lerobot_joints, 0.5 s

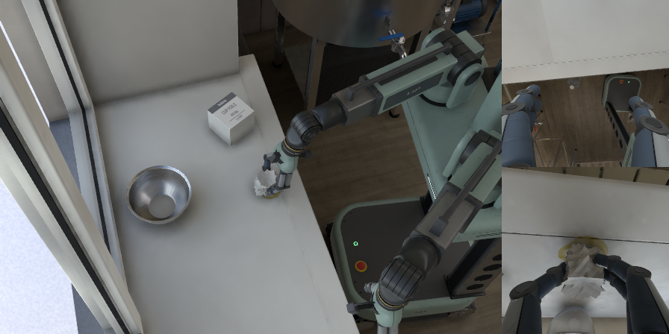R joints -23 92 73 -3 -70 -83, 592 47 1015, 36 10 -93, -28 96 -1, 37, tips 0 -31 146, 12 21 147, -12 26 147. L joints 44 116 177 0 -115 46, 439 545 1238, 1 0 -100, 0 -100 0, 126, tips 0 75 145, 12 -74 147, -12 -74 147. Torso joints 715. Camera 764 910 2535, -7 -52 -85, -99 13 0
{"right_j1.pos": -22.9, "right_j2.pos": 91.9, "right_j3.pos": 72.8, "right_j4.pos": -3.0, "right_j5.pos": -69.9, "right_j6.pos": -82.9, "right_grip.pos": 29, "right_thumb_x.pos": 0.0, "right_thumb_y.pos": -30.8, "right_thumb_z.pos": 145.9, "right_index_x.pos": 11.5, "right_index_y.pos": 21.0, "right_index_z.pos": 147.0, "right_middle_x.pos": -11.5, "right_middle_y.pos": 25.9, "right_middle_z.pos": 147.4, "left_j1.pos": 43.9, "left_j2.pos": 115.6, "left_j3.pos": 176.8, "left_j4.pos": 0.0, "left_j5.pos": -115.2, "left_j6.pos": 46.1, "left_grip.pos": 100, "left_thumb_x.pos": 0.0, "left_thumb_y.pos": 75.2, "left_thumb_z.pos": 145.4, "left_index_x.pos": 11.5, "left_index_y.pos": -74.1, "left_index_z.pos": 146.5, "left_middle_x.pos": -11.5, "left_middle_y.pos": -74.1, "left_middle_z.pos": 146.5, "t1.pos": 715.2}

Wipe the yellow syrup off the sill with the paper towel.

{"right_j1.pos": -25.0, "right_j2.pos": 91.6, "right_j3.pos": 68.4, "right_j4.pos": -3.8, "right_j5.pos": -69.9, "right_j6.pos": -80.7, "right_grip.pos": 17, "right_thumb_x.pos": 0.0, "right_thumb_y.pos": -21.6, "right_thumb_z.pos": 143.8, "right_index_x.pos": 11.5, "right_index_y.pos": 14.4, "right_index_z.pos": 144.8, "right_middle_x.pos": -11.5, "right_middle_y.pos": 17.6, "right_middle_z.pos": 145.3, "left_j1.pos": 43.9, "left_j2.pos": 115.6, "left_j3.pos": 177.1, "left_j4.pos": 0.0, "left_j5.pos": -115.2, "left_j6.pos": 46.1, "left_grip.pos": 100, "left_thumb_x.pos": 0.0, "left_thumb_y.pos": 75.2, "left_thumb_z.pos": 145.4, "left_index_x.pos": 11.5, "left_index_y.pos": -74.1, "left_index_z.pos": 146.5, "left_middle_x.pos": -11.5, "left_middle_y.pos": -74.1, "left_middle_z.pos": 146.5, "t1.pos": 714.8}
